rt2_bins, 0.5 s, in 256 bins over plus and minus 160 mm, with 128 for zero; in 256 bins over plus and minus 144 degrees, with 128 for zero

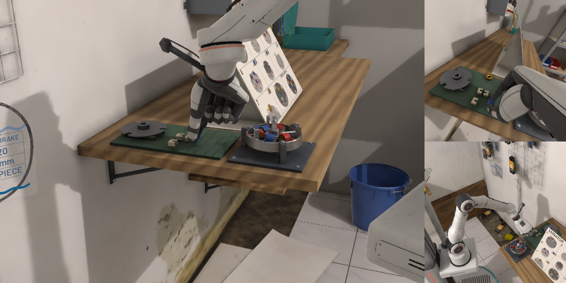R 663 102 56, 34 14 -93, 37 -93 0, 4, tips 21 47 176, 23 81 178, 9 62 103, -14 57 91, -30 56 82. Base. Camera -137 880 473, 65 -67 -37, -72 -69 -1

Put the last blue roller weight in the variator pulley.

0 97 101 159 128 131 95 255 128 130 128 128 127 128 128 129 123 128 129 123 128 130 124 128 128 128
